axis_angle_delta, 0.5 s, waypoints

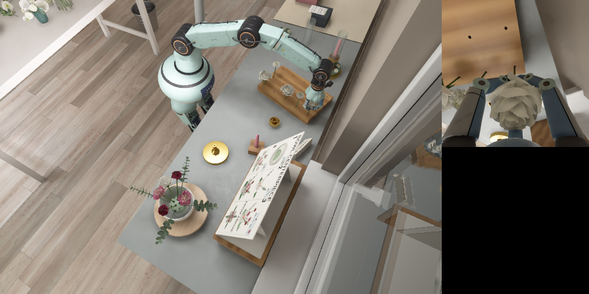R 666 54 113, 0 0 -100, 52 -86 1, 1, tips 0 -10 144, 7 4 143, -7 4 144. Base. Camera 760 -884 1236, -30 40 -87, 87 49 -7

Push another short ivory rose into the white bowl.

position: -2.3 -6.4 5.8; rotation: -0.28 0.96 -0.03 0.3; gripper: 0.0; thumb: 0.0 0.6 -0.3; index: -0.7 -0.4 -0.4; middle: 0.9 -0.5 -0.5
